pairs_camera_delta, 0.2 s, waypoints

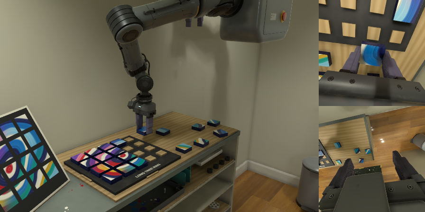R 186 -436 1586, -1 95 31, 66 -22 71, 94. L -65 99 1292, -1 95 31, -72 -22 66, 49. Base. Camera 577, 1 -95 -31

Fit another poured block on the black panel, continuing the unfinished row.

R: rotation rx=+0.0 ry=+0.0 rz=-0.1 | L: position x=-14 y=+6 z=-16 rotation rx=+0.1 ry=-19.6 rz=-6.3 grip=-9 | base forward=+0 left=+0 turn_left=+0.0
